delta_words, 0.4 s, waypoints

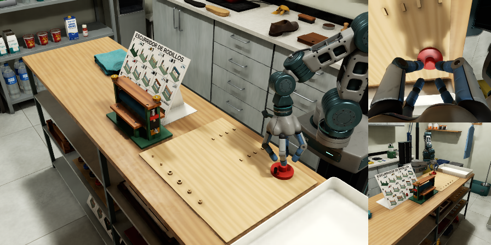R 343 795 952, 12 96 -25, 93 -20 -29, 45, tips 0 -32 158, 32 0 157, 0 32 158, -32 0 157. Base. Camera 875, 0 56 83, 100 0 0

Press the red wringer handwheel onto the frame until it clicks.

R down 4 away 1 tipaway 0 open 1t500501500i500500500m500500500r500500500 B500500500
